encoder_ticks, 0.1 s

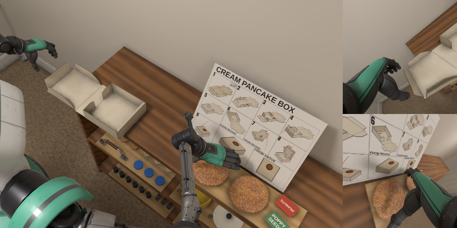R joints 70 61 -74 102 37 -85 94, 549 -344 827, 0 -1 -100, 64 -77 1, 96, tips 15 -36 106, 21 130 107, 4 131 108, -12 131 104, -31 125 83. L joints 2 48 23 116 52 -76 4, 477 420 899, 8 -1 -100, -100 3 -8, 74, tips 15 -2 125, 21 -91 125, 4 -91 125, -13 -92 122, -28 -94 108. Torso joints 221. Base. Camera 13 -578 1948, 45 35 -82, 61 -79 0
2847,2739,1203,3210,2472,1076,3118,96,15,-36,106,21,130,107,4,131,108,-12,131,104,-31,125,83,2068,2599,2314,3371,2642,1186,2097,74,15,-2,125,21,-91,125,4,-91,125,-13,-92,122,-28,-94,108,221,0,0,2048

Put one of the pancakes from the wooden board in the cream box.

2805,2716,1188,3177,2432,1117,3146,96,15,-36,106,21,130,107,4,130,108,-12,130,105,-30,125,84,2068,2599,2315,3371,2643,1186,2096,74,15,-3,125,21,-91,125,4,-91,125,-13,-92,122,-28,-94,108,221,0,0,2048
